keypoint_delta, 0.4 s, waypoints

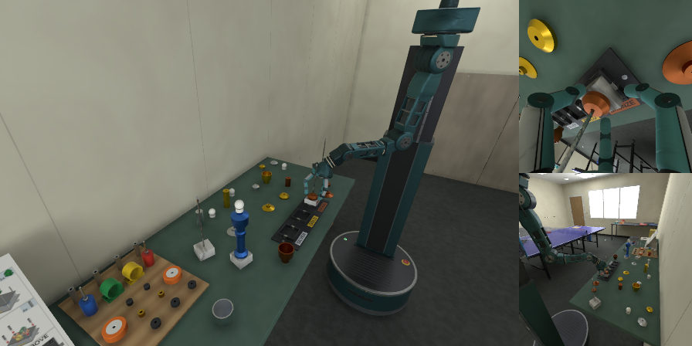R 274 645 998, -25 93 -28, 94 17 -30, 67, tips 0 -42 153, 35 20 152, -36 21 152. Base. Camera 697, 0 47 88, 100 -1 0

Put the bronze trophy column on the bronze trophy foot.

R529480533495499501503501498t500499500i499499500m500500500 B499500500
